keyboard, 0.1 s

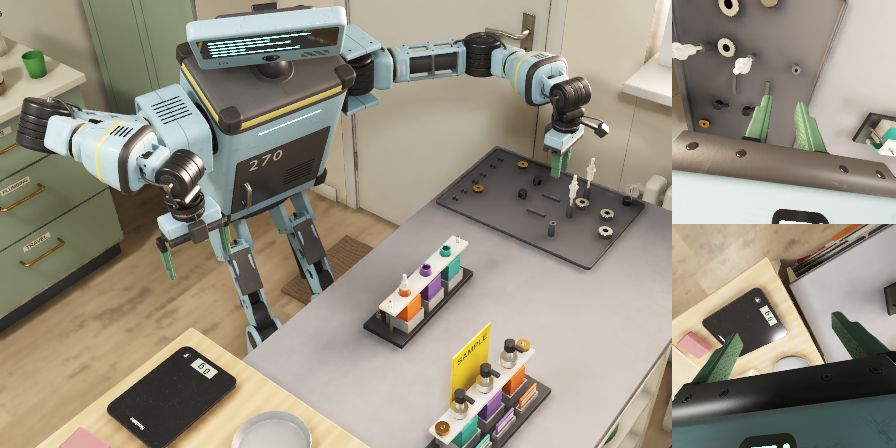R -333 1038 1185, 0 100 0, 83 0 55, 110. L 479 1169 1613, 0 100 0, -65 -1 -76, 28. Base. Camera 1362, -4 63 78, 100 6 0

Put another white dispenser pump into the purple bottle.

L> d14 f4 w11
